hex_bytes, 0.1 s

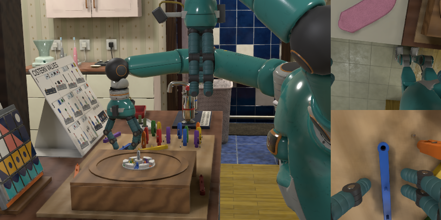R -135 437 1567, 5 100 -1, 94 -5 -35, 37, tips 0 -27 145, 12 26 146, -12 26 146. L 60 142 925, 0 100 0, 5 0 100, 126, tips 0 75 145, 12 -74 147, -12 -74 147. Base. Camera 466, 0 20 98, 100 2 0

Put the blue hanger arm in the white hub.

7FF7FF7FC800800800C75800800800800800800800800800800800800800800800000800800800800800800800800800800800800
